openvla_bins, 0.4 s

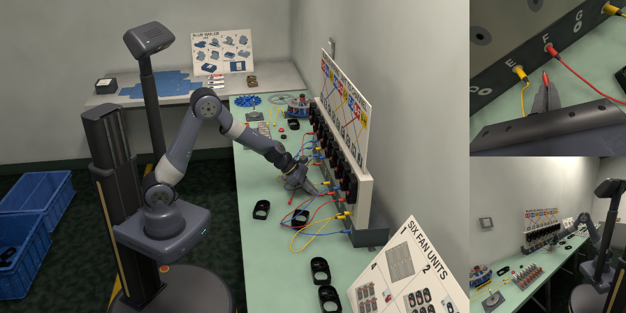R 307 137 1622, 71 69 12, -34 49 -81, 6. Base. Camera 956, -6 -87 -49

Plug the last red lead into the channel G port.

125 131 123 130 132 134 55 128 128 128
